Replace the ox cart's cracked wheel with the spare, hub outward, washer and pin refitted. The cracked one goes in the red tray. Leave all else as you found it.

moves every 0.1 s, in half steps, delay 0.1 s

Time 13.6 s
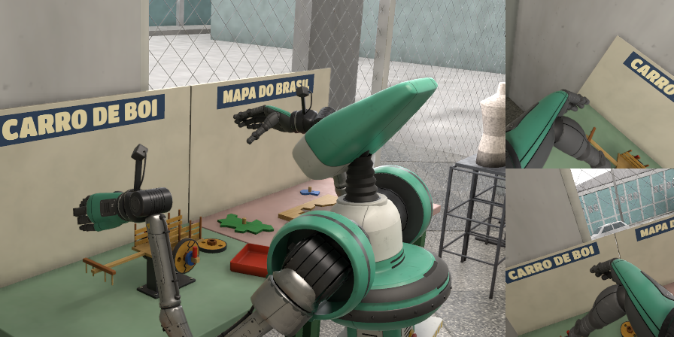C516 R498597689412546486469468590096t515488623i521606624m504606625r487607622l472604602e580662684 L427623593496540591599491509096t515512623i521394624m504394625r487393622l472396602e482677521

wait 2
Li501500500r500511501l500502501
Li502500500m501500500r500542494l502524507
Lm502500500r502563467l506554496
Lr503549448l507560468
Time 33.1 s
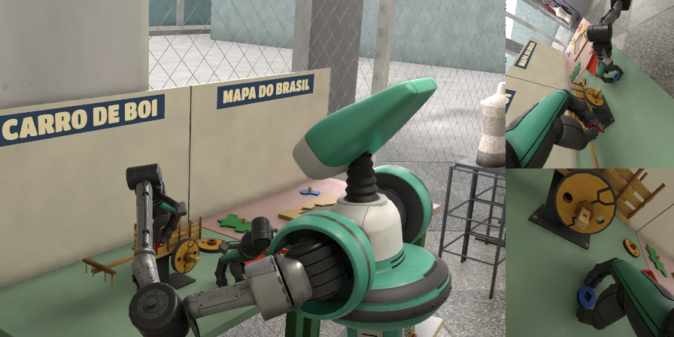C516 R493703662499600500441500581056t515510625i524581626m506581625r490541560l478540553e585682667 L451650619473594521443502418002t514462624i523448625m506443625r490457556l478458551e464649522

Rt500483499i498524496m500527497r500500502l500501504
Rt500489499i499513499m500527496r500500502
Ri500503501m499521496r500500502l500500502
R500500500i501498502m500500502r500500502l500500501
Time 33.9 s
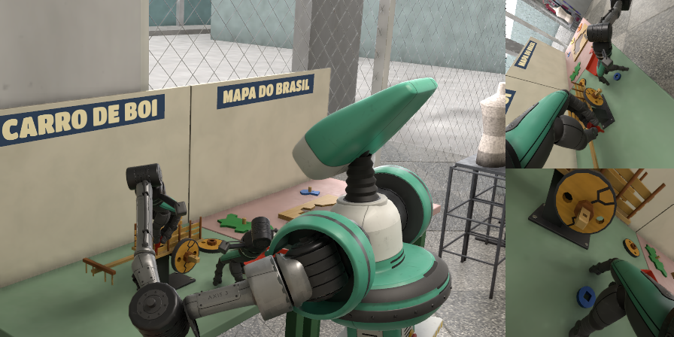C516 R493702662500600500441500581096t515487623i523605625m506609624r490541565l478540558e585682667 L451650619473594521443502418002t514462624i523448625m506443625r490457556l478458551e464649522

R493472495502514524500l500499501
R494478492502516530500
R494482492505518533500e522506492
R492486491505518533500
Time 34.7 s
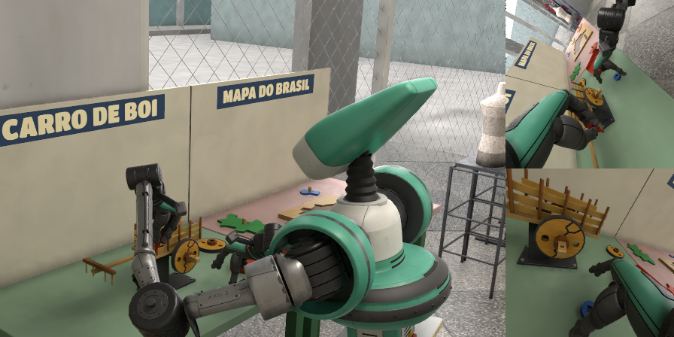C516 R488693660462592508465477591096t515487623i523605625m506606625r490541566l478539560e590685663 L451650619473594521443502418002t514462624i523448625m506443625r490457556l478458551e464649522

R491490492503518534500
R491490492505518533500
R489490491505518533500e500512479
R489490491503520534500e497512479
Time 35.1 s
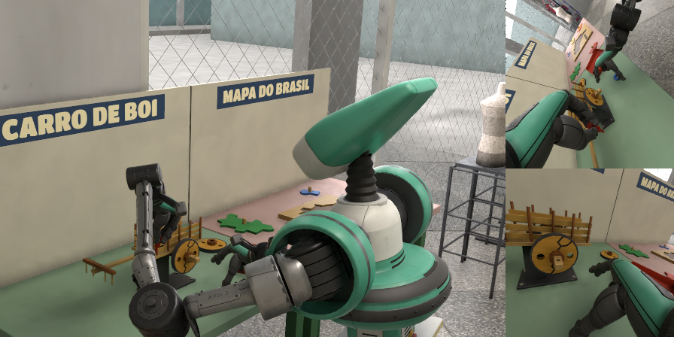C516 R485690659441578518485467593096t515487623i523605625m506606625r490541566l478539560e593689657 L451650619473594521443502418002t514462624i523448625m506443625r490457556l478458551e464649522

R489490493503520534500
R488490492503518534500
R488492492505518533500
R489492491505518533500
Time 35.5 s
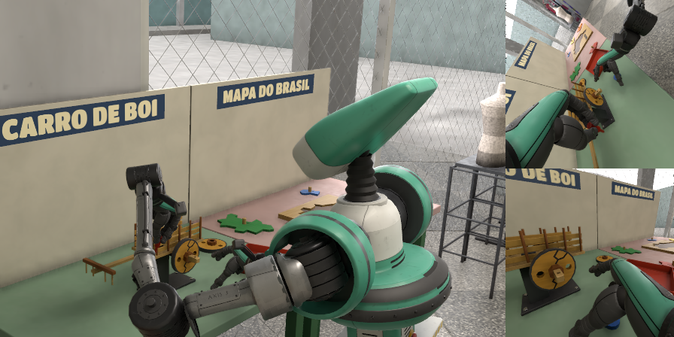C516 R483688658428564528504464593096t515487623i523605625m506606625r490541566l478539560e592691653 L451650619473594521443502418002t514462624i523448625m506443625r490457556l478458551e464649522

R489492491504518536500
R488490492504518536500
R488490492503518534500
R486490493503518534500e466508476
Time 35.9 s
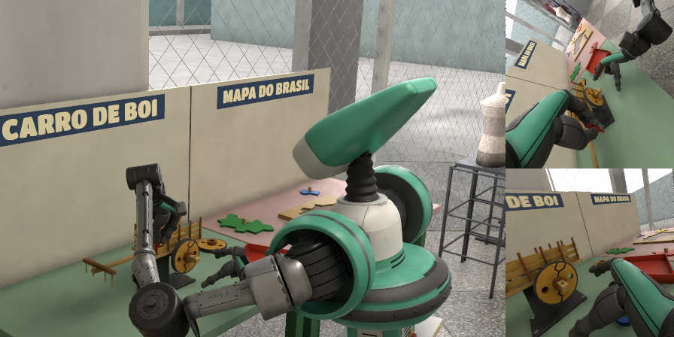C516 R480685656419544539525465590096t515487623i523605625m506606625r490541566l478539560e589693647 L451650619473594521443502418002t514462624i523448625m506443625r490457556l478458551e464649522

R485492492503520534500e464508476
R485492492505520533500
R484490493505518533500
R480490496503518534500
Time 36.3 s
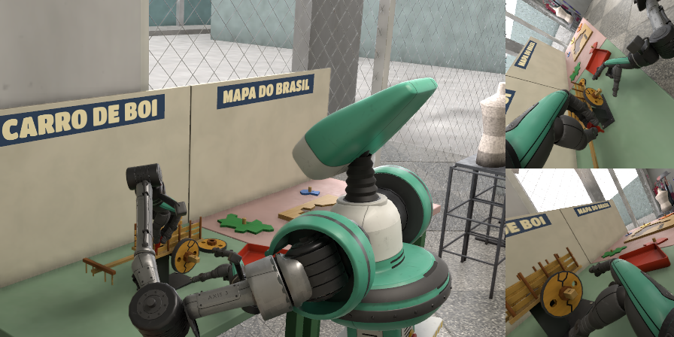C516 R477683655417523551544471585096t515487623i523605625m506606625r490541566l478539560e582695641 L451650619473594521443502418002t514462624i523448625m506443625r490457556l478458551e464649522

R474492501503516531500
R467492510502514527500
R463494518503510519500
R463496524501506510500
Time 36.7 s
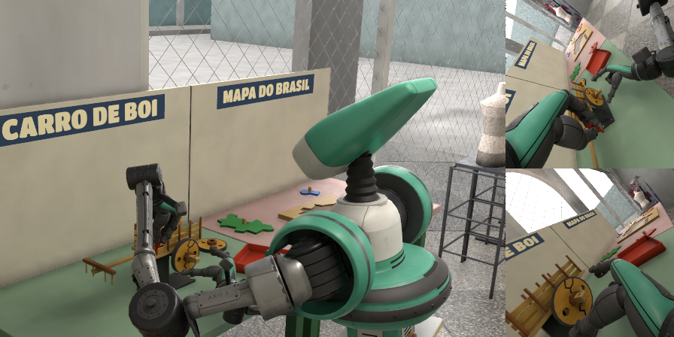C516 R471680656421501562561482577096t515487623i523605625m506606625r490541566l478539560e570695635 L451650619473594521443502418002t514462624i523448625m506443625r490457556l478458551e464649522

R468498524
R474498522
R483500514
hold
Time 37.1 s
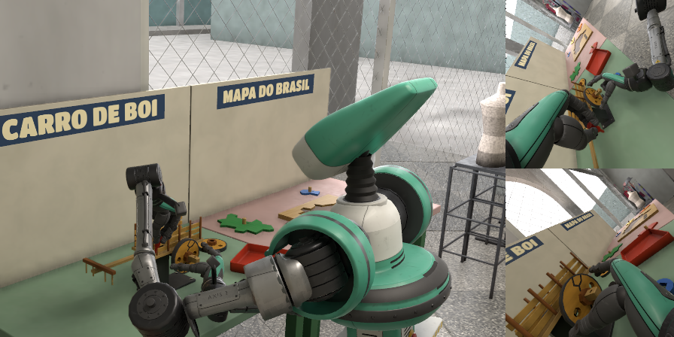C516 R465679661423499563562483576096t515487623i523605625m506606625r490541566l478539560e565693636 L451650619473594521443502418002t514462624i523448625m506443625r490457556l478458551e464649522

R498500501
hold
hold
Rt500505502i500495501m500495500
Ri500495501
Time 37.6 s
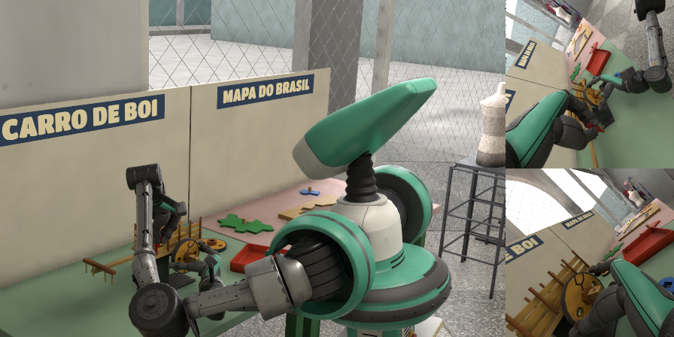C516 R464679662422499563562483576096t515488623i523604625m506606625r490541566l478539560e565693636 L451650619473594521443502418002t514462624i523448625m506443625r490457556l478458551e464649522

Ri500497500m500495500
Rt500502501i500505499m500495500
Rm500495500
Rt500499500m500495500
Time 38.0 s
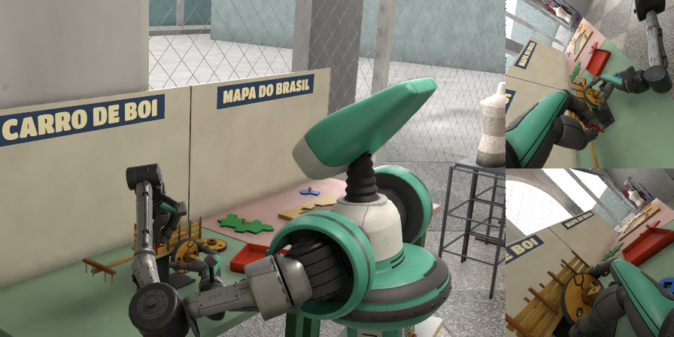C516 R464679662422499563562483576095t515489624i523599626m506600625r490541566l478539560e565693636 L451650619473594521443502418002t514462624i523448625m506443625r490457556l478458551e464649522

Rt500503501i500502500m500499500
Rt500512503i500497501m500496500r500500498l500500498
Rt500520504i500493502m500493500r500500497l501500497
Rt500520503i500492502m500490500
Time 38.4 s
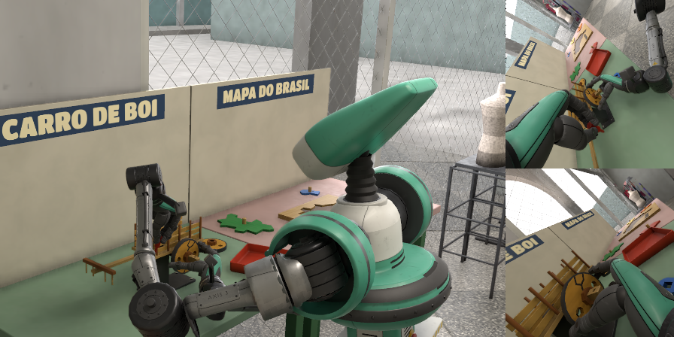C516 R464679662422499563562483576093t515492624i523601626m506598625r490541565l478539559e565693636 L451650619473594521443502418002t514462624i523448625m506443625r490457556l478458551e464649522

R501500502m500488500r500500497l501501497
Rr500500497
Rl500500498
Rt499519503r500500497l500500498
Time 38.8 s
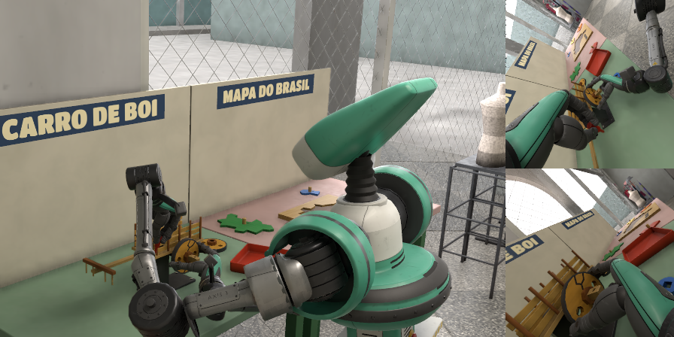C516 R464679662422499563562483576090t516493624i524599626m506598625r490540561l479540555e565693636 L451650619473594521443502418002t514462624i523448625m506443625r490457556l478458551e464649522

hold
R506500498r500501497l500501498
R515500490
R526500481
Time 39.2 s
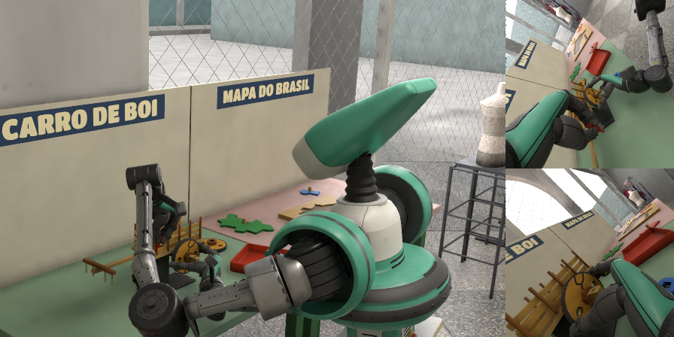C516 R465679661422499563562483576090t516493624i524599627m506598625r491541557l479541553e566693636 L451650619473594521443502418002t514462624i523448625m506443625r490457556l478458551e464649522

R533500474r499501499l500501498
R538500470e527506501
R539500469
R542500475500498497500t498519503r500501499
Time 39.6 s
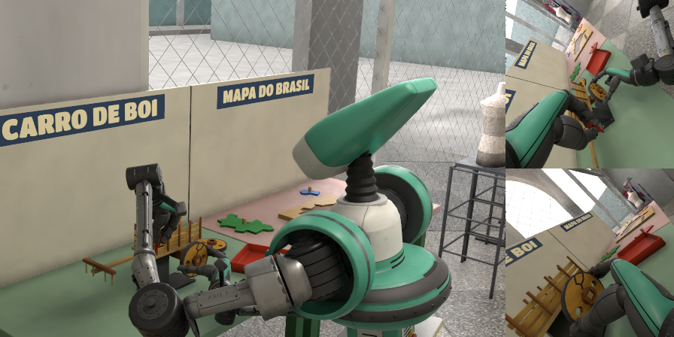C516 R472679655422500563562483576090t516493624i524599627m506598625r490542557l478542551e571695635 L451650619473594521443502418002t514462624i523448625m506443625r490457556l478458551e464649522

R545500485498496491500
R546500505496492483500
R541498526494488474500
R535498544493486467500t501519503
